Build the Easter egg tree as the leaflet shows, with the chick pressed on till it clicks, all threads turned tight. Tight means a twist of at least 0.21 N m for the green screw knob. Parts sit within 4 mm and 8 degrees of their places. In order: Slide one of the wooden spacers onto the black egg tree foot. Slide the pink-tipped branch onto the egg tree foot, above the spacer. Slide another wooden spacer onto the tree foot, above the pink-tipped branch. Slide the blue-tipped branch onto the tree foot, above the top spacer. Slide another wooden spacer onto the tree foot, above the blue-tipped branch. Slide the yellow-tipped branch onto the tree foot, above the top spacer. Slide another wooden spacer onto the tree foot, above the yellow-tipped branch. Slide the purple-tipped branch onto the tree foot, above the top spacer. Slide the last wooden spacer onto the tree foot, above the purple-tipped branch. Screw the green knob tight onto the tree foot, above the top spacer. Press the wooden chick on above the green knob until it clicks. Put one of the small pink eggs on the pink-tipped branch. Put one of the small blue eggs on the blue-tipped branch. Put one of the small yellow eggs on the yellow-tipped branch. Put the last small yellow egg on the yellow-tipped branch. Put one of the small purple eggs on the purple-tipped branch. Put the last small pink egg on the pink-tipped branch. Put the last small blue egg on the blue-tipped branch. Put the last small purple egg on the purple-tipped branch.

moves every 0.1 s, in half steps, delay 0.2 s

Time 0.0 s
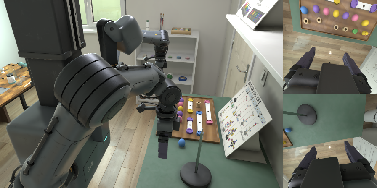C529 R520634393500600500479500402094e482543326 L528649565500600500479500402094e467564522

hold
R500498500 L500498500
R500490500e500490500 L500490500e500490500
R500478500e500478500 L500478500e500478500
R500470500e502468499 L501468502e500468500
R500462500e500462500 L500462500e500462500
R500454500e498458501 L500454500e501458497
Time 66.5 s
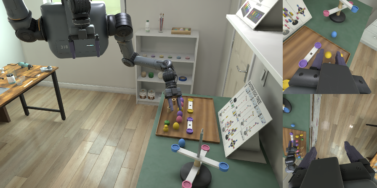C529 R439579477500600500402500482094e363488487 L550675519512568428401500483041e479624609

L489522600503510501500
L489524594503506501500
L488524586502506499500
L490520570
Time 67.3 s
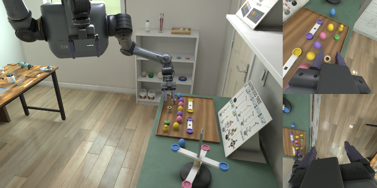C529 R439579477500600500402500482094e363488487 L546683554504569428400500494041e475611621

L499502503
hold
hold
L501510497
L502522495
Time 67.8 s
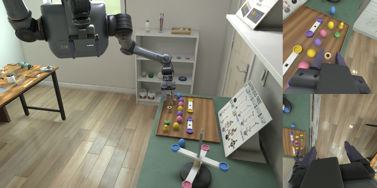C529 R439579477500600500402500482094e363487487 L545684556504569428400500494041e475611621

L503536492
L503548492
L501550491
L499544492
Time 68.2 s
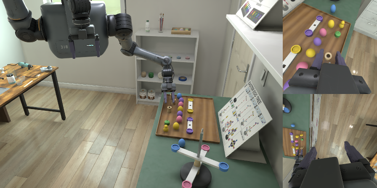C529 R439579477500600500402500482094e363487487 L546690554504569428400500495041e478614619

L500530496502500499500
L501518497
hold
hold
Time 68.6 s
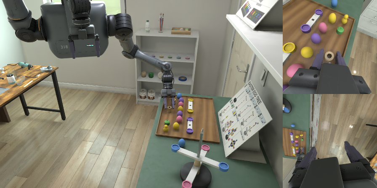C529 R439579477500600500402500482094e363487487 L546698553504569428400500495041e479616616

L501500502500500500472
hold
hold
hold
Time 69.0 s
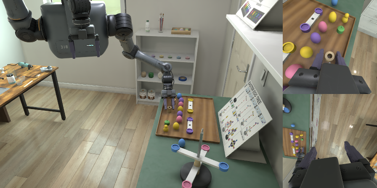C529 R439579477500600500402500482094e363487487 L546699553504569428400500495041e480616616

hold
hold
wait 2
L500490500
L499478498e490498502
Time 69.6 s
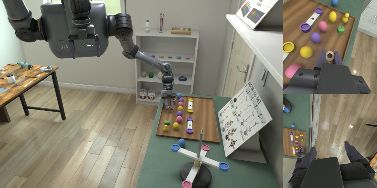C529 R439579477500600500402500482094e363488487 L546699553504569428400500495027e480616616

L500462496
L501452487
L505454468500496500500
L504464443500492500500
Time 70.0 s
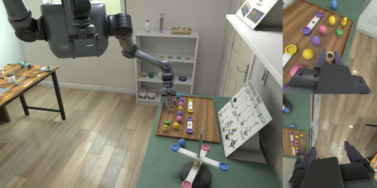C529 R439579477500600500402500482094e363487487 L546693552504570428400500495027e478615617

L507476416498490501500
L510484402498490501500
L510486398499490498500
L510484398499488498500e504542454
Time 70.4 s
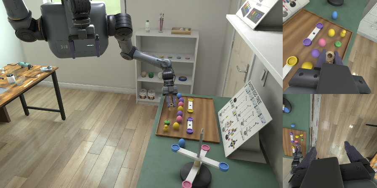C529 R439579477500600500402500482094e363487487 L548685535508569429401499488027e476620613

L508480397500488500500e507542450
L506476397500488500500e511538451
L505472400500490500500e516534451
L504468402500490500500e519532448
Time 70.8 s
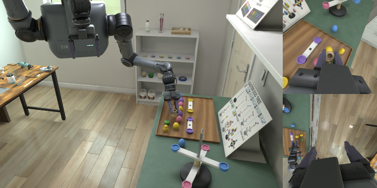C529 R439579477500600500402500482094e363487487 L550681512515569430402500479027e478628603

L504464402500490500500
L502462403500490500500
L505460406500490500500
L509456407500490500500
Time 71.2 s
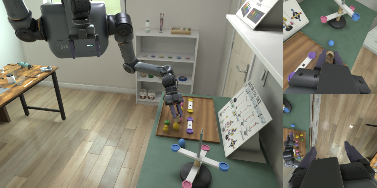C529 R439579477500600500402500482094e363487487 L550673490520569431404500472027e483635591

L514456407500490500500
L516454408500490500500e539518421
L522452410500490500500e541512416
L524450412500490500500e545506415
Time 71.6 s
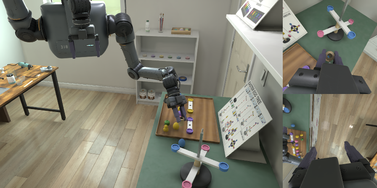C529 R439579477500600500402500482094e363487487 L553664469525569433407499464027e492640575

L525448414499492498500e545500415
L521444415499492498500
L518440418500494500500
L517438421500494500500
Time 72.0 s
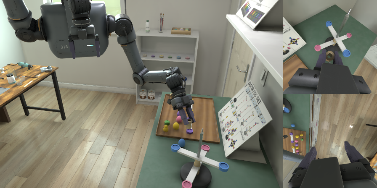C529 R439579477500600500402500482094e363488487 L558652450530569434409500458027e502640555

L513434422
L510432426500496500500
L508436431
L504444438500498500500
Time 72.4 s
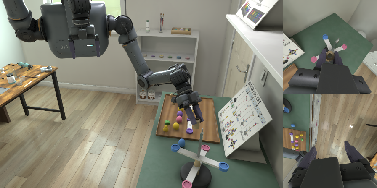C529 R439579477500600500402500482094e363487487 L561637432533569436411500454027e509635535

L503458452
L503474463
L502490478
L501498491
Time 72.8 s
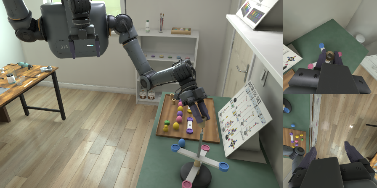C529 R439579477500600500402500482094e363488487 L562628421533569436411500454027e512629522

L499500498500500500500
hold
hold
L498504501
L498508501
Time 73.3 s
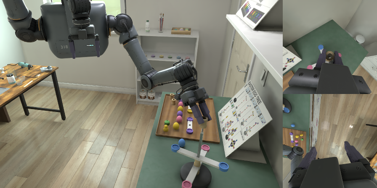C529 R439579477500600500402500482094e363488487 L562628419533569436411500453027e513629522

L499514503
L501520504
L501528504
L500528500
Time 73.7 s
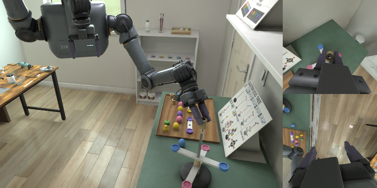C529 R439579477500600500402500482094e363488487 L562630420533569436411500453027e513629525

L498524501
L500518500
L500524500
L498538501
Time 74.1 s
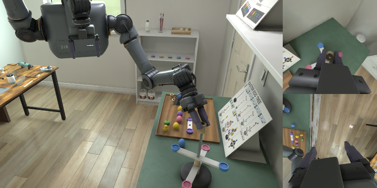C529 R439579477500600500402500482094e363488487 L562635420533569436412500453027e515630529

L498564501
L498588501
L498596501
L497592499
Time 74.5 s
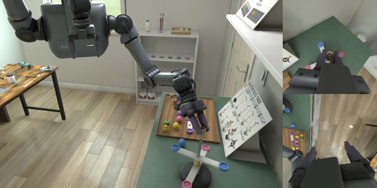C529 R439579477500600500402500482094e363488487 L562646420534569436412500453027e517631536

L498578501
L498562501
L498538501
L498520501500500500514
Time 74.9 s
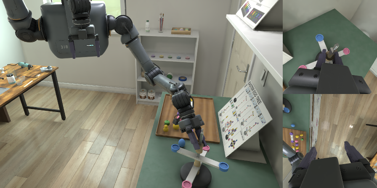C529 R439579477500600500402500482094e363488487 L562665420533569436411500453027e518631540

L499510498
hold
hold
hold
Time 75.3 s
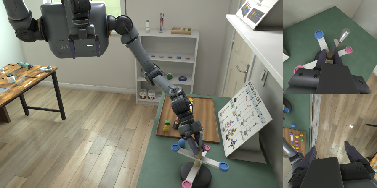C529 R439579477500600500402500482094e363488487 L562669420533569436411500453038e517632540

hold
hold
L497494508
L493486515
L489478528502498499500e501502525
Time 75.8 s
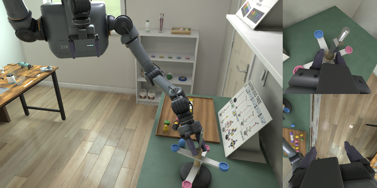C529 R439579477500600500402500482094e363488487 L562669420534569436412500453041e517632541

L490470540503494501500e498504535
L498478556503488503500
L506494566503480503500
L518508575506472504500
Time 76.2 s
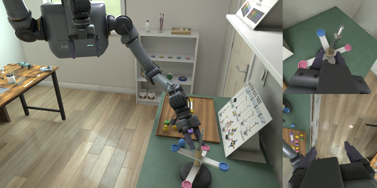C529 R439579477500600500402500482094e363487487 L560664426535570438413500451041e517632546

L527516582508468505500
L530520585507464506500
L528522586507464506500
L528522586507464506500
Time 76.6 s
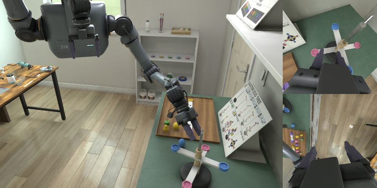C529 R439579477500600500402500482094e363487487 L565665445545574450426500433041e514634559

L529522583505464507500
L528522584505464507500
L528524584505464507500
L529524583505464507500
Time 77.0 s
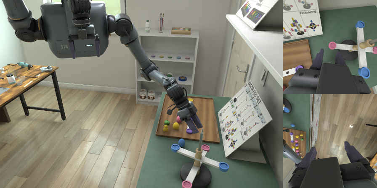C529 R439579477500600500402500482094e363487487 L571670464552579467448499415041e511635567

L528522584504464505500
L525520583502462506500
L524518581502462506500
L525518576501464504500
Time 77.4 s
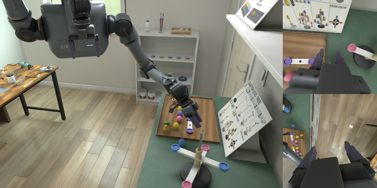C529 R439579477500600500402500482094e363487487 L577675483555582485473500404041e509634574

L523516577501464504500
L520512576501464502500
L518510570501464502500
L519510572501462502500
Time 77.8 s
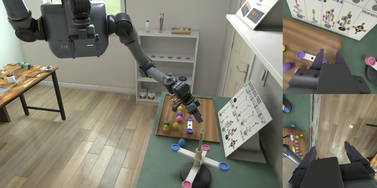C529 R439579477500600500402500482094e363487487 L582679500554584501501500400041e507633579

L518508570500462500500
L516508569500464500500
L516508569501464502500
L511508569501462502500
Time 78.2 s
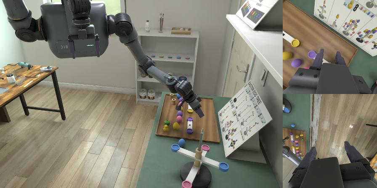C529 R439579477500600500402500482094e363487487 L586681516551584516530500404041e507632582

L509508569500462500500
L507508568500464500500
L502508568500464500500
L497508565500464500500
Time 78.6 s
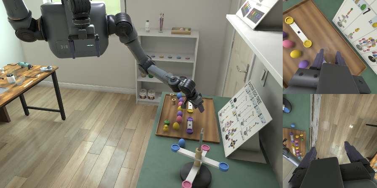C529 R439579477500600500402500482094e363487487 L589683531544585529555500417041e507631584

L495510566500462500500
L493510565500462500500
L492510563500464500500
L490510564502464499500
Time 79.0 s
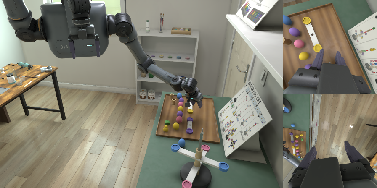C529 R439579477500600500402500482094e363487487 L588685546534585540577500436041e506631587

L490508564502464499500
L491508561500466500500
L490508553501468502500
L493508543501474502500
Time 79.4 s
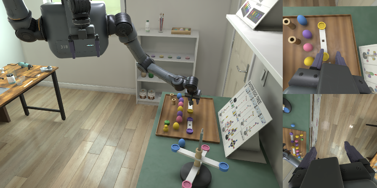C529 R439579477500600500402500482094e363487487 L586687560522585548591500459041e504631588

L498504533500480500500e492502501
L496504523500486500500
L496502512500494500500
L500500504502498499500
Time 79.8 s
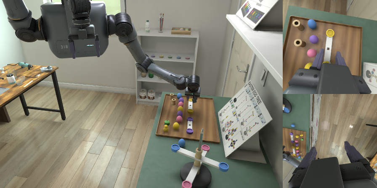C529 R439579477500600500402500482094e363487487 L585688569512585551597500477041e503631588

hold
L500498500500500500500
hold
L500502500
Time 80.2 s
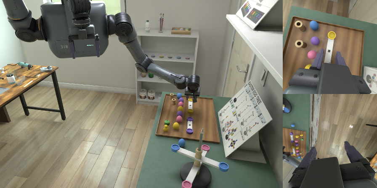C529 R439579477500600500402500482094e363487487 L585688570511585552598500479041e503631588

L501510504
L502522506
L502538510
L502550512
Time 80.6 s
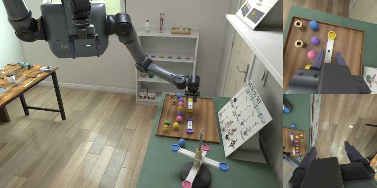C529 R439579477500600500402500482094e363487487 L585690571511585552598500479041e503631588

L502550510
L503542507
L501530504
L501518502
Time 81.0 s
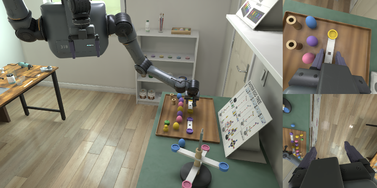C529 R439579477500600500402500482094e363487487 L585700573511585552598500479041e502633584

hold
hold
L500500500500500500472
hold
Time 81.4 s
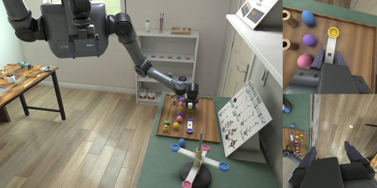C529 R439579477500600500402500482094e363487487 L585704574511585552598500479041e502634583

hold
hold
hold
hold
hold
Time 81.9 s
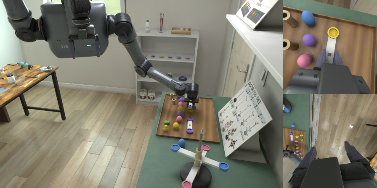C529 R439579477500600500402500482094e363487487 L585704574511585552598500479028e502634583

hold
L500490500
L500476500
L501458497500502500500
L500444494500504500500
